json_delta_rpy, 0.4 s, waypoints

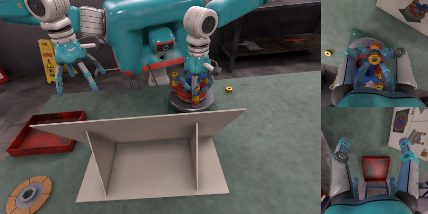R 326 -339 224, -1 0 -100, 47 -88 -1, 126, tips 0 -73 123, 72 0 123, 0 72 123, -72 0 123. L 416 11 143, -1 0 -100, 77 -64 -1, 37, tips 0 25 123, 25 0 123, 0 -25 123, -25 0 123. Base. Camera 854 -246 490, -74 21 -64, 34 94 -9

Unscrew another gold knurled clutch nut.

{"right": {"position": {"x": -0.2, "y": -0.1, "z": -0.2}}, "left": {"position": {"x": -0.5, "y": -0.4, "z": 0.4}, "rotation": {"roll": 0.0, "pitch": 0.0, "yaw": -53.2}, "thumb": {"thumb_x": 0.0, "thumb_y": 0.1, "thumb_z": 0.0}, "index": {"index_x": -0.1, "index_y": 0.0, "index_z": 0.0}, "middle": {"middle_x": 0.0, "middle_y": 0.2, "middle_z": 0.0}, "ring": {"ring_x": -0.3, "ring_y": 0.0, "ring_z": 0.1}}}
